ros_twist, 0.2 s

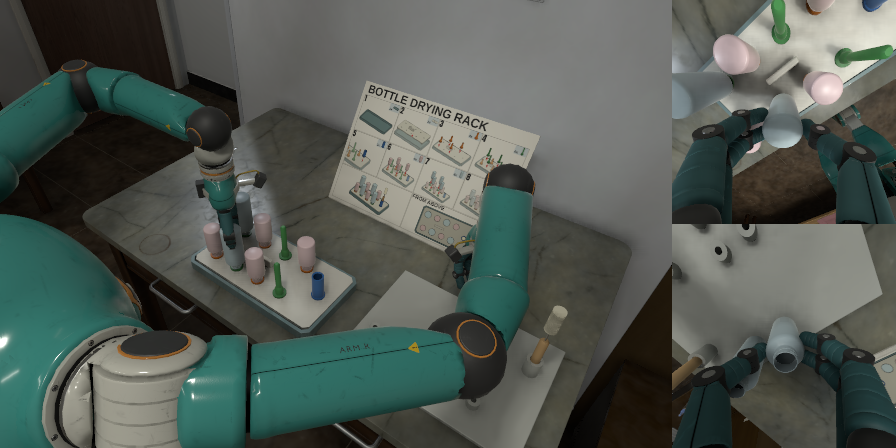R 612 -383 850, -1 1 -100, 51 86 0, 32, tips 0 -25 145, 12 25 147, -12 24 146. L 428 58 881, 1 0 -100, -64 -77 -1, 32, tips 0 25 145, 12 -25 147, -12 -24 147. Base. Camera -6 -512 1508, 61 44 -66, 60 -80 1

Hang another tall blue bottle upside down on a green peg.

right_twist: {linear: {x: 0.000, y: 0.000, z: 0.000}, angular: {x: 0.00, y: 0.00, z: 0.00}}
right_gripper: {position: 0.017}
right_thumb: {thumb_x: 0.000, thumb_y: 0.008, thumb_z: -0.002}
right_index: {index_x: 0.000, index_y: -0.007, index_z: -0.001}
right_middle: {middle_x: 0.000, middle_y: -0.005, middle_z: -0.002}
left_twist: {linear: {x: 0.003, y: -0.001, z: 0.002}, angular: {x: 0.00, y: 0.00, z: 0.00}}
left_gripper: {position: 0.017}
left_thumb: {thumb_x: 0.000, thumb_y: 0.000, thumb_z: 0.000}
left_index: {index_x: 0.000, index_y: 0.000, index_z: 0.000}
left_middle: {middle_x: 0.000, middle_y: 0.000, middle_z: 0.000}
cmd_vel: {linear: {x: 0.000, y: 0.000}, angular: {z: 0.00}}
